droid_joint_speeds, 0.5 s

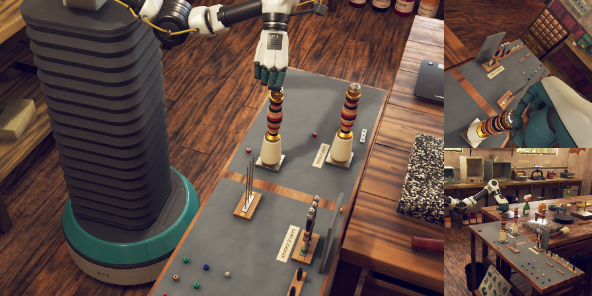R joints 52 -8 63 -44 -106 70, 597 -264 1110, 1 0 -100, 18 -98 0, 0, tips 17 38 106, 19 52 107, 6 44 74, -10 40 66, -21 39 59. Torso joints 451. Base. Camera 778 -1330 1895, -21 71 -67, 96 29 1

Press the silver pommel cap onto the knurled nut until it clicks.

[-0.03, 0.01, -0.03, 0.02, 0.05, 0.04, 1.00, 0.000, 0.002, 0.000, 0.000, 0.000, 0.000, 0.000, 0.000, 0.000, 0.000, 0.000, 0.000, 0.000, 0.000, 0.000, 0.000, 0.000, 0.000, 0.000]
